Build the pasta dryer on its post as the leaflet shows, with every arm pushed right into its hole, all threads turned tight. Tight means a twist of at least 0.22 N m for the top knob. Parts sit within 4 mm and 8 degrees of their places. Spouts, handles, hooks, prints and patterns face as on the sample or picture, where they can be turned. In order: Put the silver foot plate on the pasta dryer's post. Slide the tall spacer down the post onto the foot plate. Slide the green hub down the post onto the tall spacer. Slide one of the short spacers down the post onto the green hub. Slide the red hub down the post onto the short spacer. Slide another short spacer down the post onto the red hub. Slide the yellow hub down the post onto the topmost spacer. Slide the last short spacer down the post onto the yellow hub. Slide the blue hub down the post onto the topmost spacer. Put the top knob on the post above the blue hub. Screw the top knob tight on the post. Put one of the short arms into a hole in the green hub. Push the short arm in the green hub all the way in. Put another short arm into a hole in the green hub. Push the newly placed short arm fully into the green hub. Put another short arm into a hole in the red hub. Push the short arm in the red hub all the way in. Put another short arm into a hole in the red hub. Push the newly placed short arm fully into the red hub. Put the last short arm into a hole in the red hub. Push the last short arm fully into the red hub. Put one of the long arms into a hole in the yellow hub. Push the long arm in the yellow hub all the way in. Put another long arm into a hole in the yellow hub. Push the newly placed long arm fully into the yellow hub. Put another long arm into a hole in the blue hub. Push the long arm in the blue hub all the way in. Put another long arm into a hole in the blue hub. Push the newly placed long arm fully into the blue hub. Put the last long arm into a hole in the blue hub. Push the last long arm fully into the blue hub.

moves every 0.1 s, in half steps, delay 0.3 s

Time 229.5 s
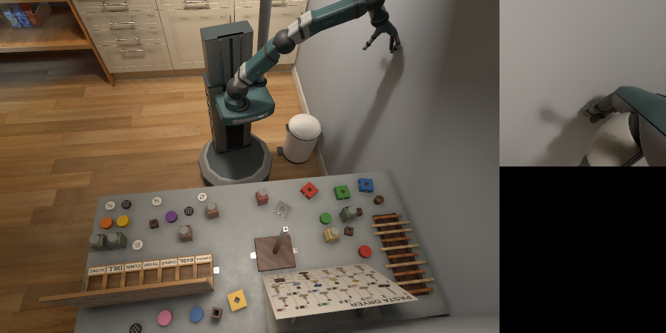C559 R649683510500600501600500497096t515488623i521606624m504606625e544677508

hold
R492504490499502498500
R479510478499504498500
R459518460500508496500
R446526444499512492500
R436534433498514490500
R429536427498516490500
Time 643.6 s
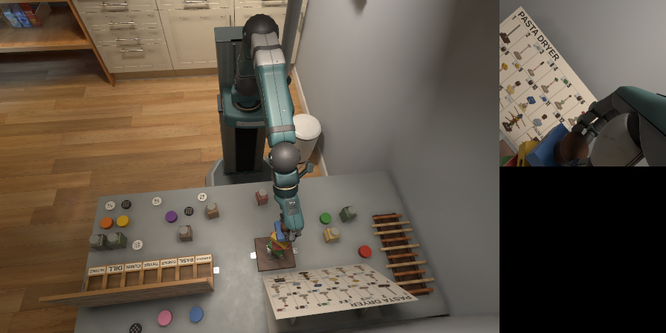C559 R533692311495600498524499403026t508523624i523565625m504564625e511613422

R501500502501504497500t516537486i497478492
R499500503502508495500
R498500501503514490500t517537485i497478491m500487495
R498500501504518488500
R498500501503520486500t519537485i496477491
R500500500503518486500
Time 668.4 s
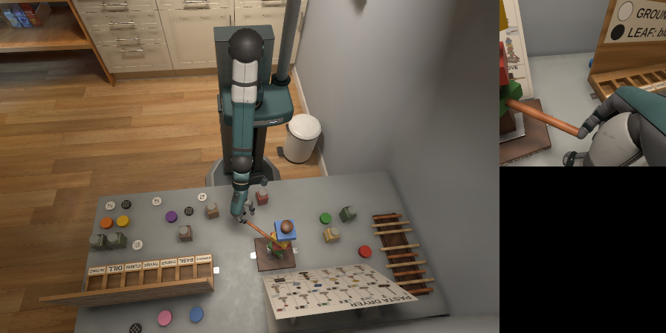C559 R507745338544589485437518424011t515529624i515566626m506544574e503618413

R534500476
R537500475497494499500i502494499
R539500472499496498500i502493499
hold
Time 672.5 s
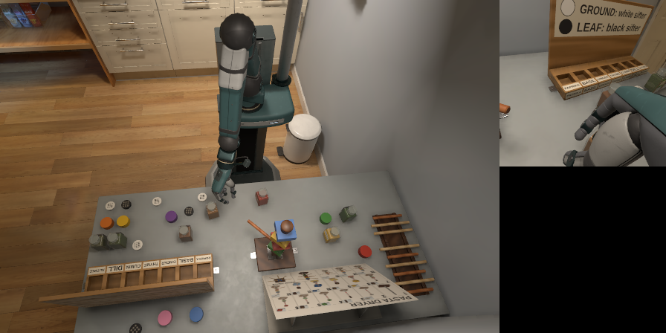C559 R488744356536589474426510434009t515530624i516563626m506544574e496613422

B500500528
B500500535
B500500542
R502500499 B500500548
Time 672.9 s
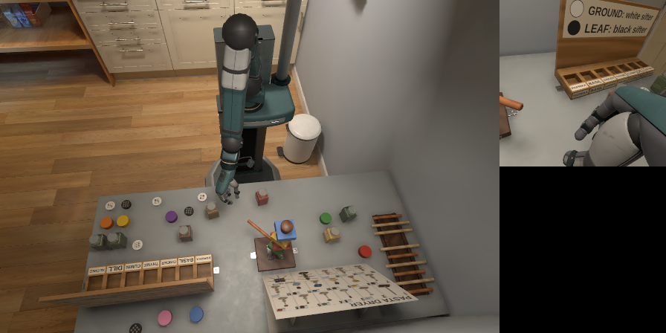C559 R493744355537589475429510431009t515530624i516563626m506544574e497613422

B500500553
B500500559
B500500565
R501500502 B500500570
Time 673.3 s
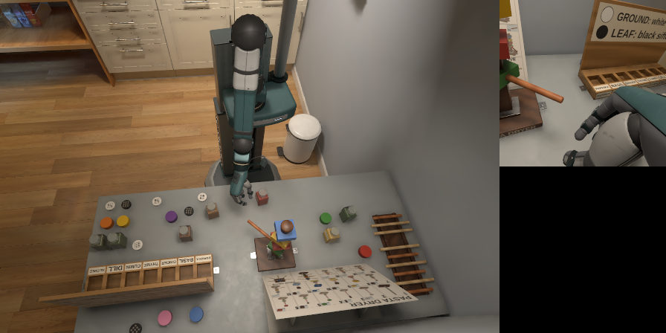C559 R508744355540589480438511422009t515530624i516563626m506544574e503613422

B500500574
B500500577
B500500581
B500500584
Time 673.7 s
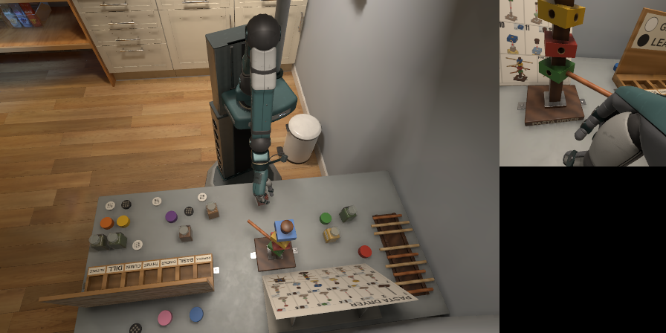C559 R530744358543589488454511412009t515530624i516563626m506544574e513613422

B500500586
B500500588
B500500589
B500500590
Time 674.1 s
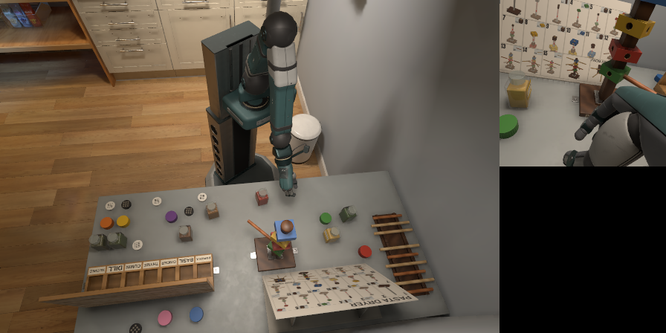C559 R556744367545589498475511404009t515530624i516563626m506544574e524613426

B500500590
B500500590
B500500588
B500500586
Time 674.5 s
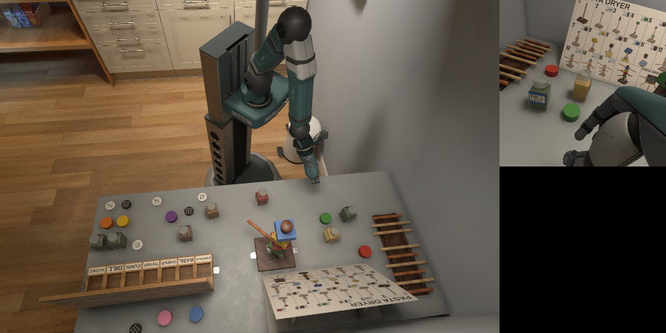C559 R581744384544589510500511401009t515530624i516563626m506544574e536613433

B500500584
B500500582
B500500578
B500500574
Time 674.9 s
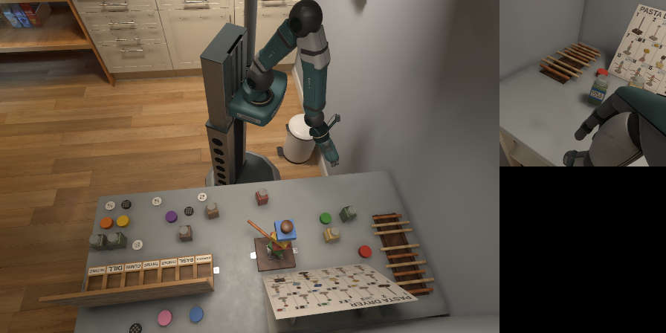C559 R601744406540589520525511404009t515530624i516563626m506544574e545613442

B500500569
B500500564
B500500558
B500500553
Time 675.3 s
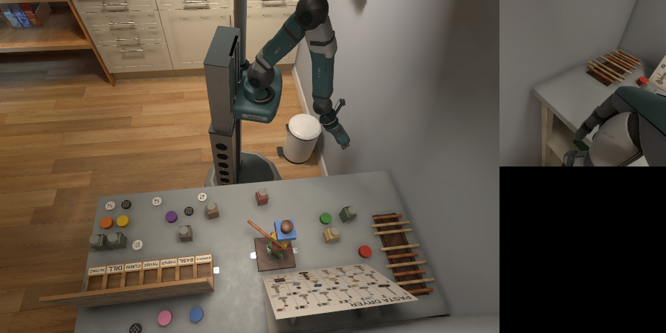C559 R614744429535589529546511412009t515530624i516563626m506544574e551613452

B500500547
B500500541
B500500534
B500500527
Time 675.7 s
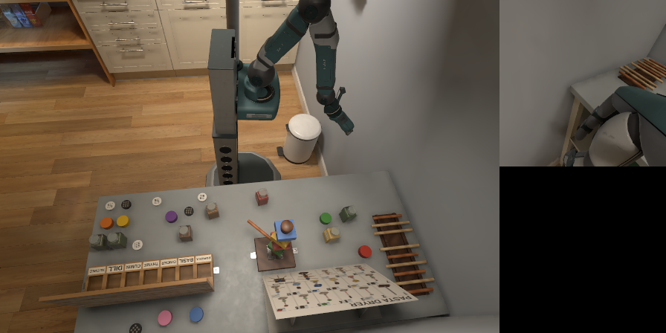C559 R620744448530589534559511420009t515530624i516563626m506544574e554613461

R499500498 B500500520
B500500513
R501500497
B508500501
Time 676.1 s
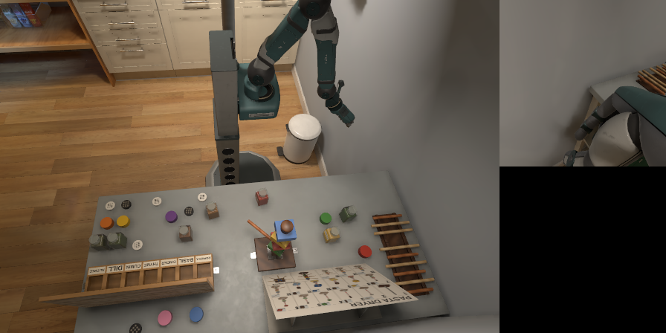C559 R621744458527589536566511426009t515530624i516563626m506544574e555613466

B522500499
B539500499
B550500499
B554500499
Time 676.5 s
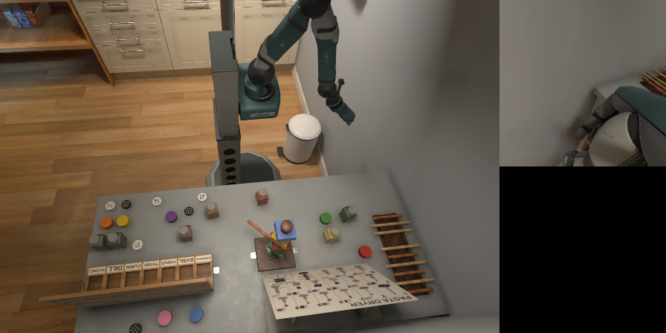C559 R623743460526589537568510427009t515530624i516563626m506544574e556613467

B550500499
B539500499
B523500499
hold
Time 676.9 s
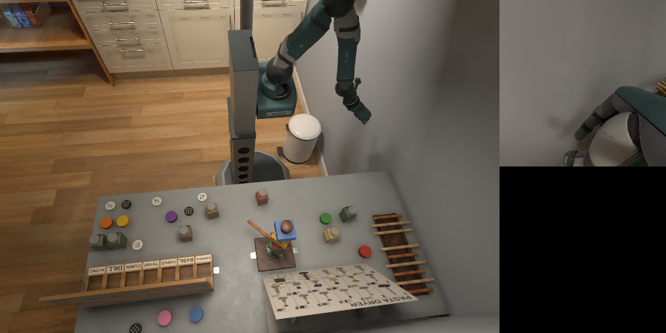C559 R644744463526589537568511427009t515530624i516563626m506544574e574613469

hold
hold
hold
hold
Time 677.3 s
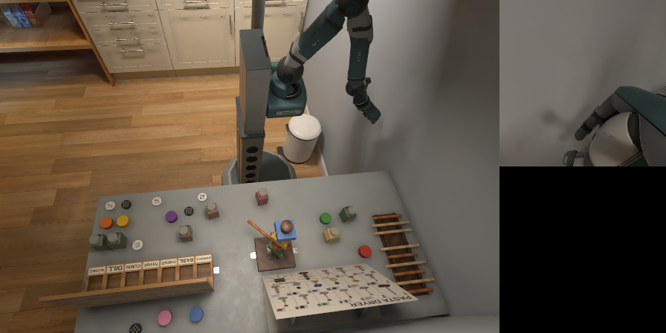C559 R652744463526589537567511427009t515530624i516563626m506544574e585613470

hold
hold
hold
R499504475500506500500
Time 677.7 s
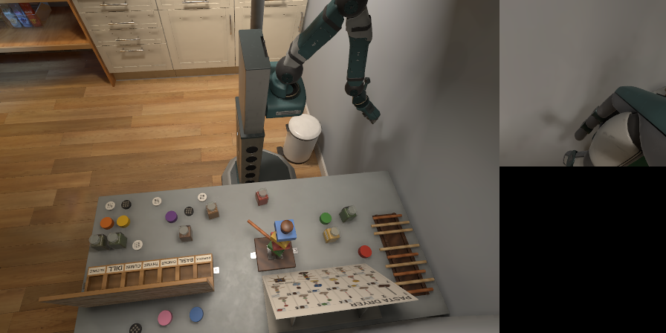C559 R652744463526589537567510427009t515530624i516563626m506544574e585613470

R497508448499514498500
R495510427499518498500
R497510420499520498500
R496512407497522499500
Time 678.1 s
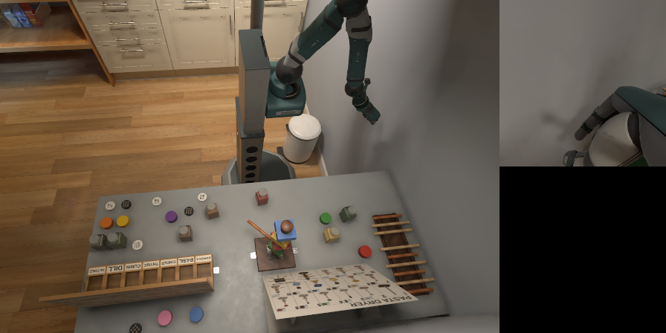C559 R651744460527589536565510425009t515530624i516563626m506544574e585613470

R494514395497524499500
R493514387497526499500
R492514385497524499500
R490514386497524499500
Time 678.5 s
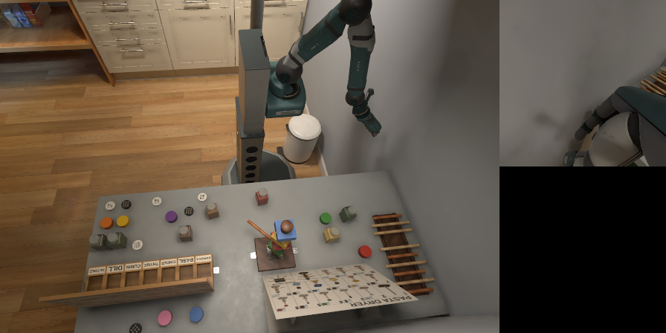C559 R651747443533589531554509416009t515530624i516563626m506544574e587615463

R490516386497522499500
R492516385497522499500
R493516387497520499500
R493514387496518500500
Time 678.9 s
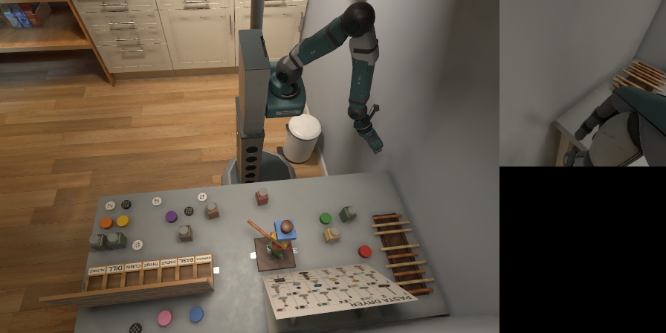C559 R650749421538589524539508408009t515530624i516563626m506544574e589619453

R491514388496518500500
R491514388497518499500
R491514388497516499500
R493514387496514500500
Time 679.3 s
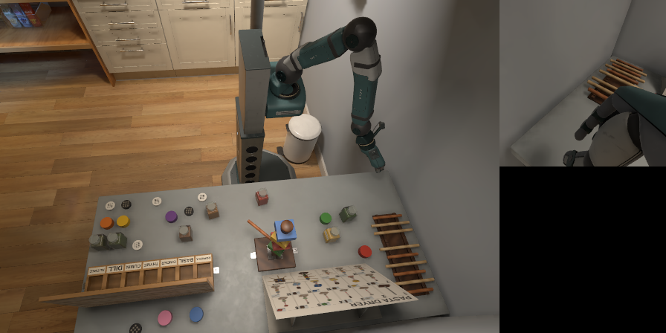C559 R650753398542589517526506404009t515530624i516563626m506544574e590625443

R491514388496514500500
R491514388497514499500
R491514388497514499500
R494516389497512499500
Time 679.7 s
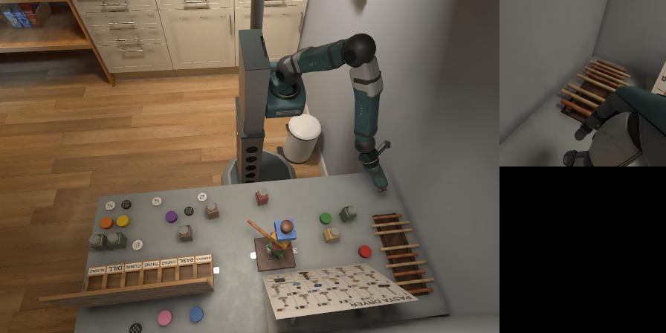C559 R649756376543589511515504401009t515530624i516563626m506544574e590632432

R492516390496510500500
R492514390496510500500
R492512390496510500500
R494514389497510499500
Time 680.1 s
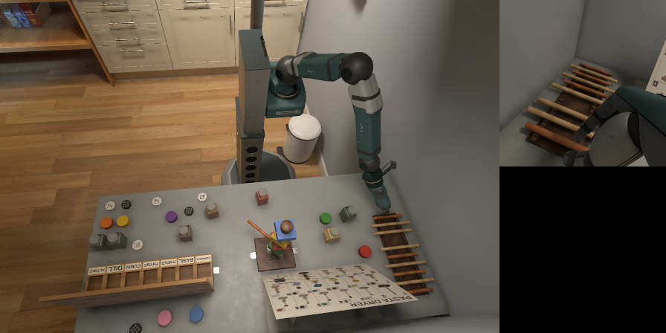C559 R648759353545589506506503400009t515530624i516563626m506544574e589641423

R492514391497510499500
R494512406497508499500
R495510420496506500500
R496508433496504500500
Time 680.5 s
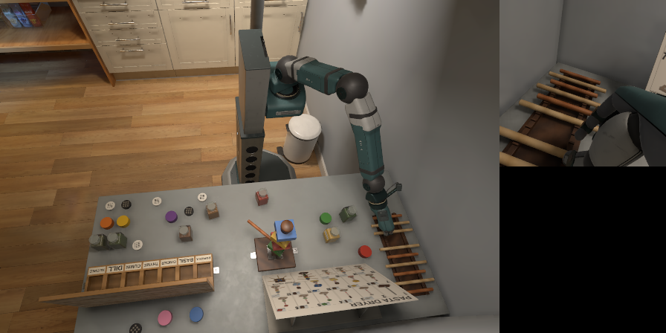C559 R647762330545589501500502400009t515530624i516563626m506544574e588653414

R497508441497504499500
R496504463
hold
hold
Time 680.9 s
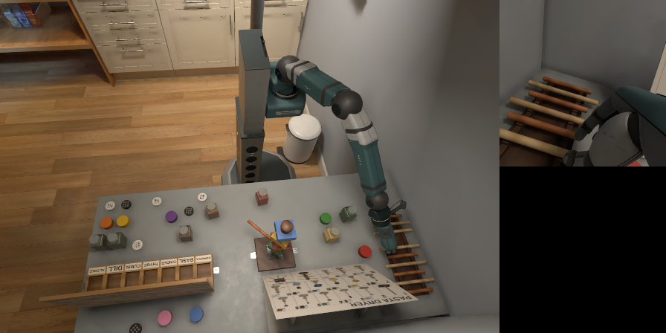C559 R647764314545589498496500400009t515530624i516563626m506544574e587665407

hold
R512502493500494504500
R527506487498490507500
R538510483497486510500
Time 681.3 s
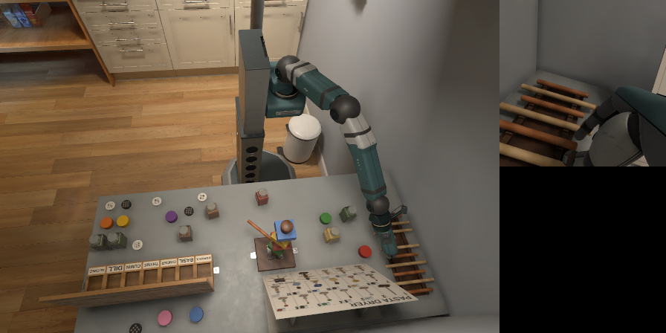C559 R646764311545589497495500400009t515530624i516563626m506544574e587670406

R538514483498484511500
R531518486497488510500
R520524490498492505500
R509526496
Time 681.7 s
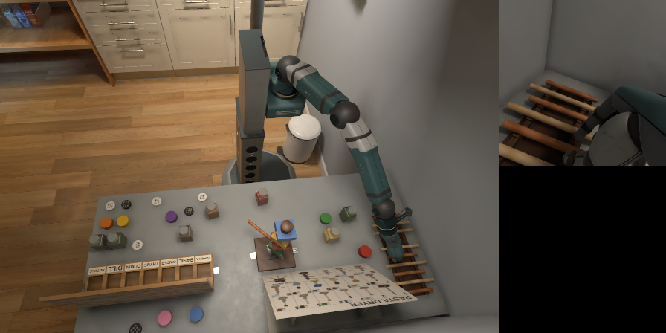C559 R652766308540592499502498400009t515530624i516563626m506544574e589676405

R504526499
R500516500
R500508500
hold
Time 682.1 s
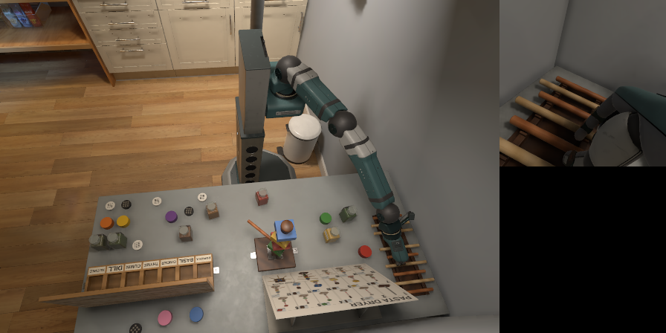C559 R655771307537593501508498400009t515530624i516563626m506544574e590688405

R500500500
Rt500504500i500495500
hold
Rt500504500i500494500
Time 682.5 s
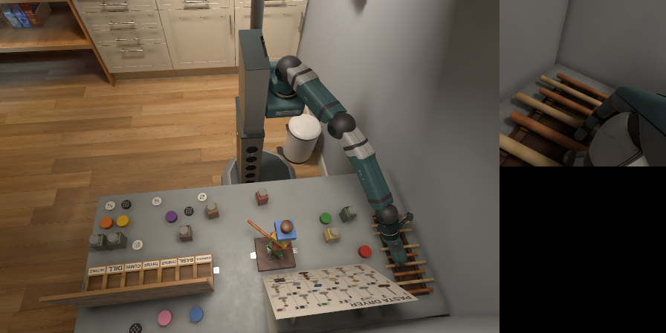C559 R655772307537593501507498400009t515530624i516563626m506544574e590690405

Rt500504500i501494500
Rt500499500i501494500
Rt500503499i501496499
Rt501510497i502490496m500499498
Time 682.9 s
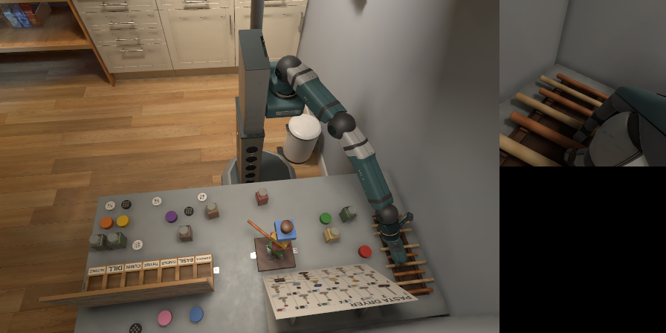C559 R655772307537593500507498400003t515533624i516558626m506544574e590690405

Rt501518494i502485493m500500497
Rt502520493i503483492m500500497
Rm500500497
Rm500500497
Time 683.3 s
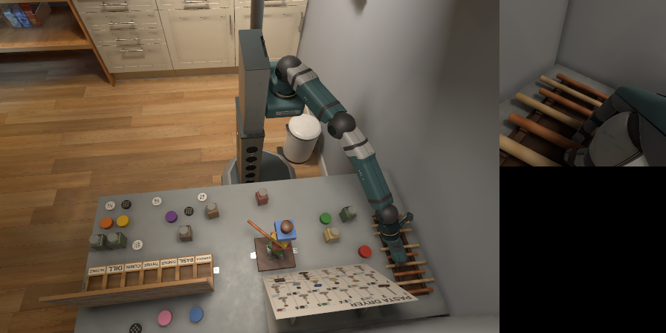C559 R655772307537593500507498400001t515533624i517555626m506544573e590690405

Rm500500497
Rm500500497
R500498500
R500480500m500500497
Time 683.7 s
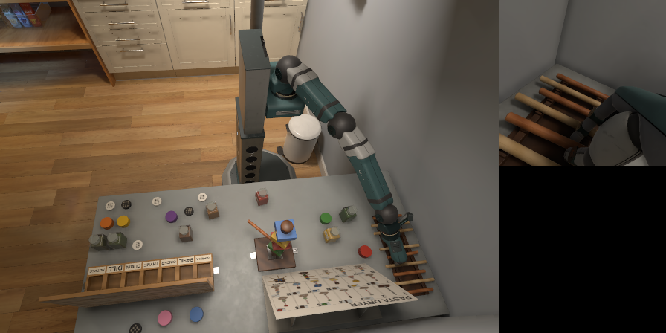C559 R655772307537593500507498400000t516534624i520555625m506544570e590690405

R497462499502502499500
R487448494505508496500t504519493m501500497
R473446487508516493500
R460446479511524489500t506519493m500501498
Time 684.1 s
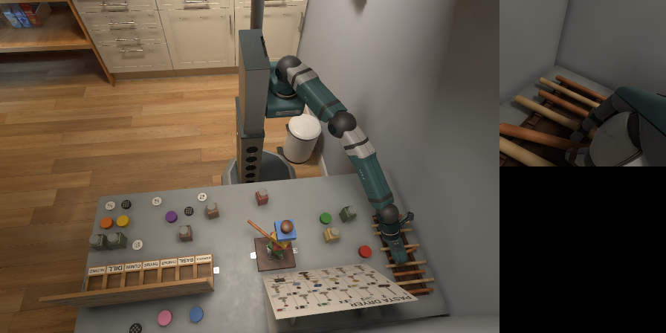C559 R655770307537593500507498400000t514534624i520555625m506544566e590689405

R450450476514528486500
R448452477514530486500t507519494
R446454478513532484500
R445458480513532484500
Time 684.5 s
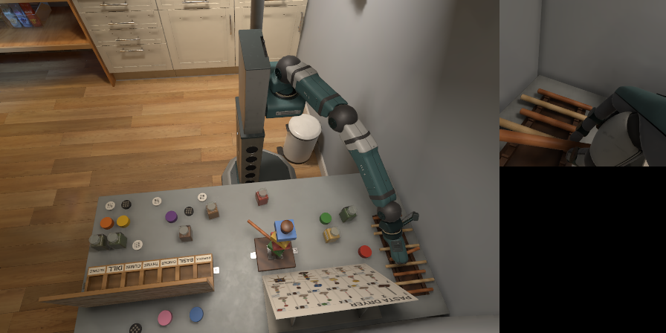C559 R649759304543590501495504400000t514535624i520555625m507544563e588679405

R443462486513532484500
R442468494513532484500t507519493i499483493
R441474501513532484500
R441480508513532484500
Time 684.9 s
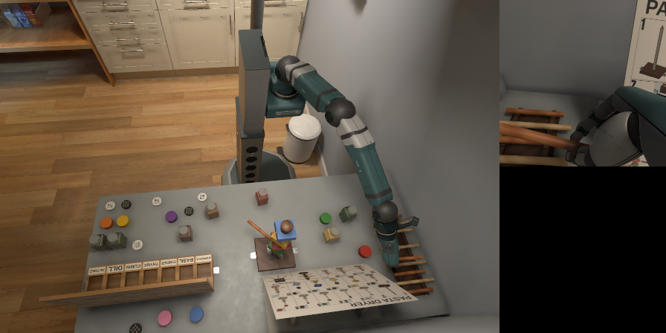C559 R639750299553585499473515405000t515535624i520555625m506545563e583671404

R440484512513532484500i503484494
R440490517514532486500t500518493
R440494523514532486500
R440498527511532485500t498516494i503482493
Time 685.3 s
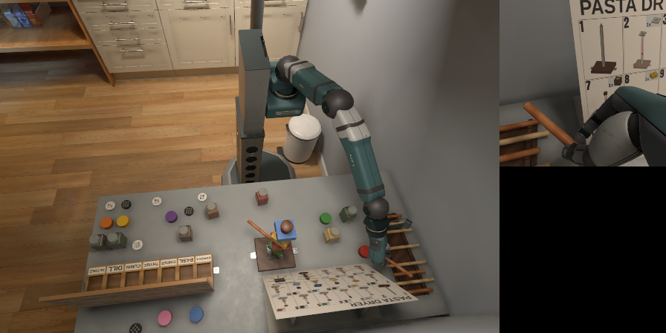C559 R627745300562578493455528415000t521535624i516556625m506545563e578661404

R439500532511532485500
R439502532511532485500
R440504534511534485500t497510497i502487495
R441504536511534485500t497508498i502488496
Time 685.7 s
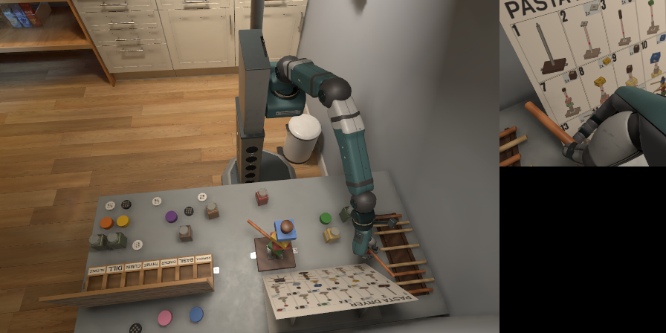C559 R617743303567573486442539428000t521537624i516557626m506545563e573652407

R441504536512534487500t497506498i502490497
R440504534512534487500i501491497
R440504534509534486500t499508497
R440504534509534486500i501492497
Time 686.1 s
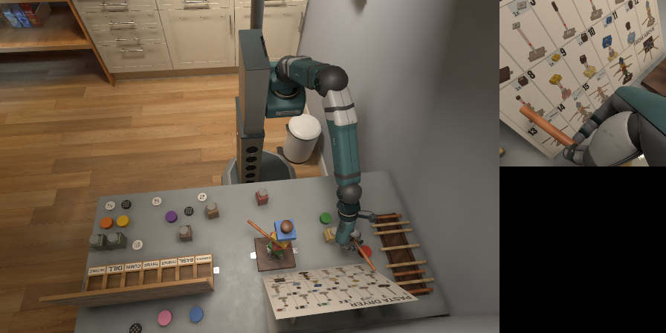C559 R603744311570566473431552449000t519535624i516556626m506545563e568644410

R443504535510532488500
R443502535510534488500t499508498
R445502534509534486500
R445504534508534486500
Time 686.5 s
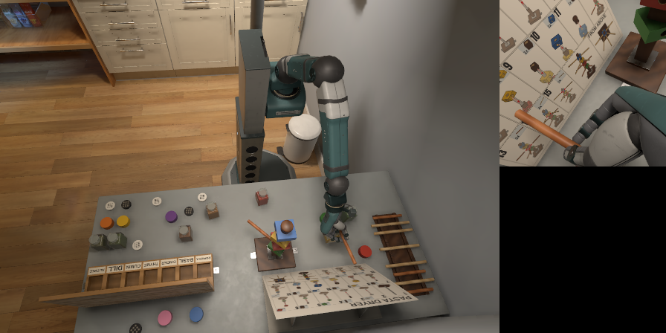C559 R591744317568561460427562471001t518535624i516556626m506545563e563637413

R445504534508534488500
R445504534508534488500
R444502532508536488500
R444504532508536488500
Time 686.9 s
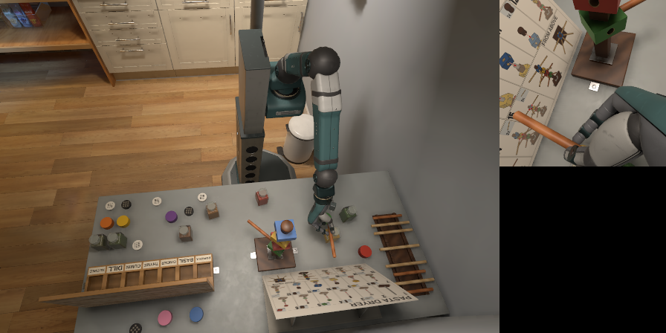C559 R580745324563558448429570492001t517535624i516556626m506545563e559633417

R446502532508536488500
R446502533506534489500
R448502531506534489500
R453502529506530489500
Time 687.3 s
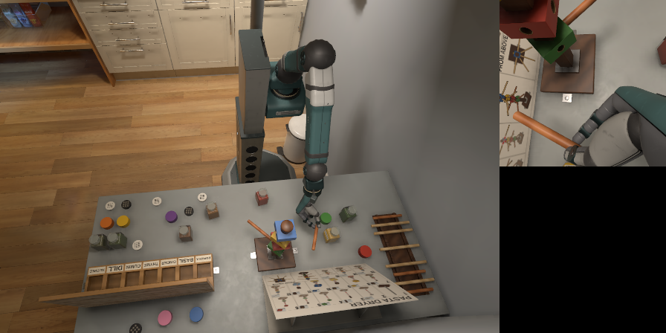C559 R570745330555556438436576511001t517535624i516556626m506545563e555629420

R462502523505526492500
R467502519504522494500
R472502515504518494500
R482502509503512497500
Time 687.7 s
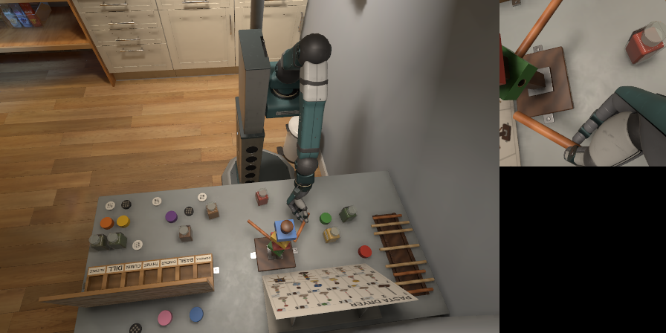C559 R558746336542555428448580530001t517535624i516556626m506545563e551626422

R493500505
hold
hold
R495500493494500500500t498508497
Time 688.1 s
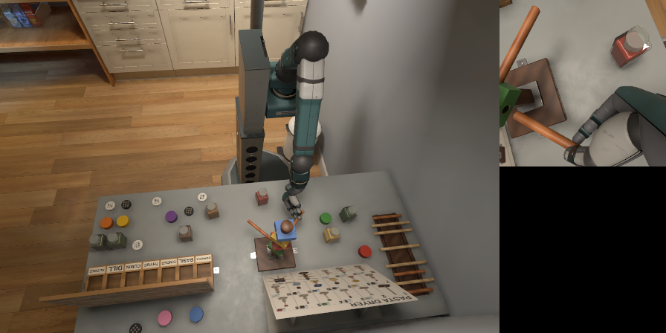C559 R553746339536555425454581537001t517535624i516556626m506545563e550625424

R489500487489500500500
R487502483492500501500
R488500485
R492500490
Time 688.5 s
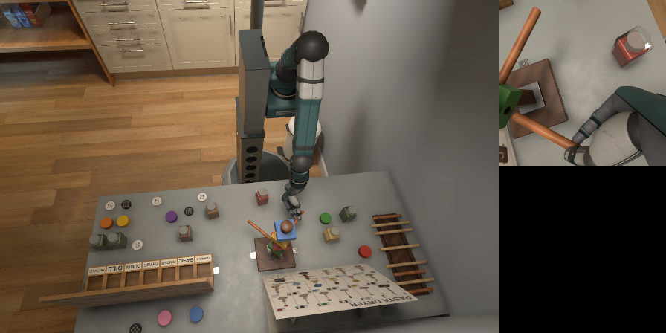C559 R553746338535553423454582535001t516535624i516556626m506545563e549625424

Rt501504499i501495498
Rt501505499i501495498
Rt501499502i500500502m500499511
Rt500500502
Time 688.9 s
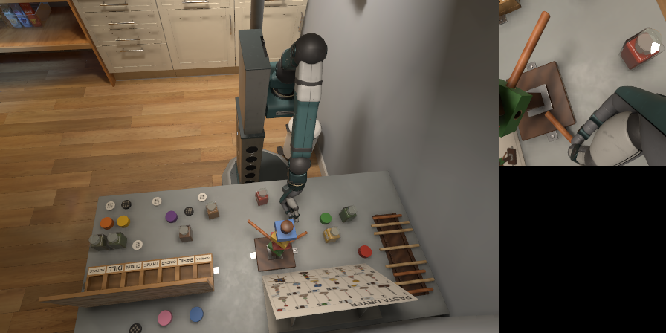C559 R551746336535552422454582533000t515539622i517551624m506545563e548626422

Rt500501501
Rt500501500i500501500
Rt501491500i498516501m500500501
R501500502
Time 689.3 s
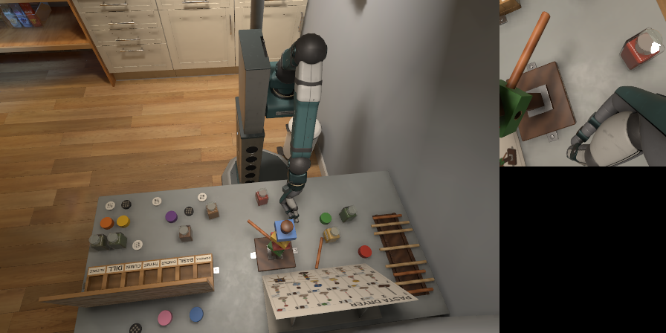C559 R551746336535552422454582533000t515538624i517552626m506543571e548626422

Rt500492500
Ri500503499
Ri500499499
hold
